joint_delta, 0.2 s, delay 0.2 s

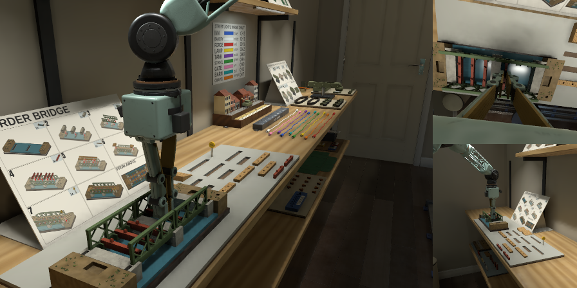R joints -29 56 70 0 54 29, 884 463 91, 0 0 -100, -1 -100 0, 7. Torso joints 163. Camera 490 1019 430, 42 -86 -29, -90 -44 0

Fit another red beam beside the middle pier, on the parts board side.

R502500500506500494510
